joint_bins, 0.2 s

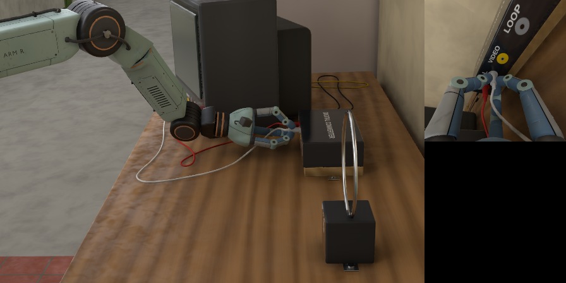R joints -42 72 67 -133 59 -26, 650 428 48, 99 5 -16, -16 5 -99, 5, tips 0 -14 144, 5 6 144, -6 7 145. Torso joints 252. Base. Camera 589 -997 569, -8 93 -35, 100 7 -6

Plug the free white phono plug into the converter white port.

127 128 130 129 131 121 7 128 125 130 132 130 132 125 130 131 128 128 128 128
